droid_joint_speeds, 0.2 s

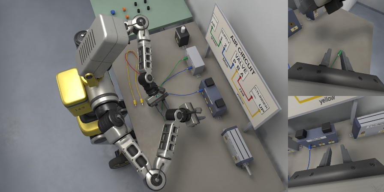R joints 45 70 -53 130 -147 68 63, 481 -276 137, 76 -1 -65, -2 -100 -1, 30. L joints 86 7 -107 114 -150 38 65, 325 -188 98, 24 -77 -59, -96 -29 0, 30. Torso joints 423. Base. Camera 102 -599 1364, 11 39 -91, 94 -35 -4

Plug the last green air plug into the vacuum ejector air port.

[-0.06, 0.17, 0.03, 0.00, 0.04, -0.18, -0.04, 0.73, -0.24, -0.36, -0.11, -0.47, -0.03, -0.33, -0.24, 0.73, 0.000, 0.000, 0.000, 0.00]
